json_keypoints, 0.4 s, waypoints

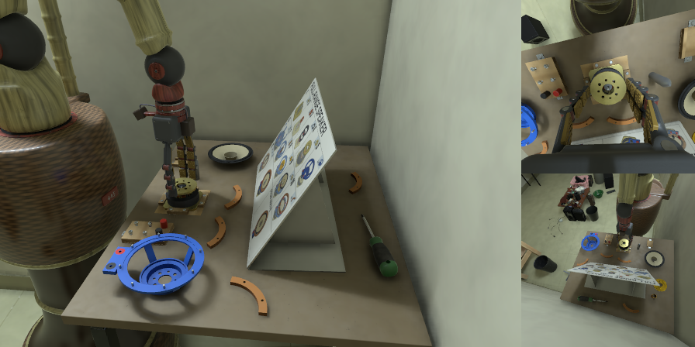R 394 32 61, 0 0 -100, -4 100 0, 75. Camera 828 -681 539, -26 83 -49, 95 30 -1
{"arm": {"points": [393.6, 32.0, 181.2, 396.1, -15.0, 61.0, 392.2, 79.8, 61.3]}}

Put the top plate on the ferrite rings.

{"arm": {"points": [393.3, 31.3, 170.2, 395.7, -12.9, 50.1, 392.1, 76.3, 50.4]}}
